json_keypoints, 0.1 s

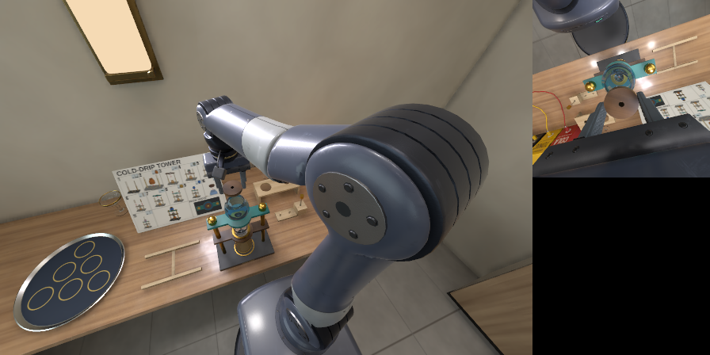R 394 110 387, -1 0 -100, 0 100 0, 57. Base. Camera 17 129 803, 66 -22 -72, -31 -95 0
{"arm": {"points": [394.8, 110.5, 507.3, 393.7, 71.8, 387.5, 393.8, 148.4, 387.2]}, "base": [0.0, 0.0, 0.000]}

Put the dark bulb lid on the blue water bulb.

{"arm": {"points": [383.1, 110.2, 502.0, 382.1, 77.4, 382.1, 382.1, 142.3, 381.9]}, "base": [-0.1, 0.0, 0.000]}
